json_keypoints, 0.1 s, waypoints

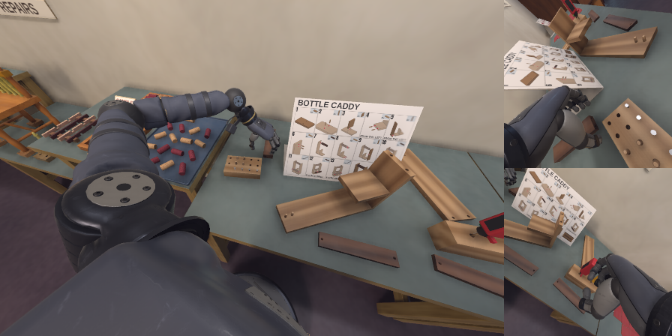R 469 -361 315, 0 0 -100, 88 48 0, 7, tips 17 31 106, 18 63 108, 7 44 74, -10 40 66, -21 39 59. L 510 330 89, 8 5 -100, -43 90 2, 63, tips 15 -7 125, 20 -84 125, 4 -85 125, -13 -85 121, -28 -86 109. Base. Head 40 51. Camera 108 49 568, 48 41 -77, 64 -77 0
{"right": {"points": [468.8, -361.0, 434.9, 457.0, -367.7, 314.9, 481.0, -354.5, 314.9], "thumb": [17.4, 31.0, 106.4], "index": [17.9, 63.0, 107.6], "middle": [6.5, 43.8, 74.2], "ring": [-9.8, 40.0, 66.2], "little": [-21.5, 39.2, 59.3]}, "left": {"points": [500.5, 324.0, 208.9, 492.2, 367.7, 90.0, 527.7, 293.1, 88.8], "thumb": [15.2, -6.6, 124.6], "index": [20.5, -83.7, 125.3], "middle": [4.3, -84.7, 125.1], "ring": [-12.6, -85.1, 121.3], "little": [-27.7, -86.5, 108.8]}, "base": [0.0, 0.0, 0.000], "head": [0.699, 0.886]}

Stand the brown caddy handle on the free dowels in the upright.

{"right": {"points": [469.3, -360.9, 434.7, 457.0, -367.4, 314.7, 481.4, -353.9, 314.7], "thumb": [17.3, 30.7, 106.6], "index": [17.9, 62.0, 107.5], "middle": [6.7, 44.0, 73.6], "ring": [-9.8, 40.0, 65.9], "little": [-21.1, 39.2, 59.1]}, "left": {"points": [541.5, 341.2, 194.4, 535.1, 384.9, 76.0, 571.8, 314.5, 74.7], "thumb": [15.2, -7.6, 124.6], "index": [21.5, -83.7, 125.3], "middle": [3.3, -84.7, 125.1], "ring": [-12.6, -84.9, 121.3], "little": [-27.7, -86.6, 108.8]}, "head": [0.681, 0.889]}
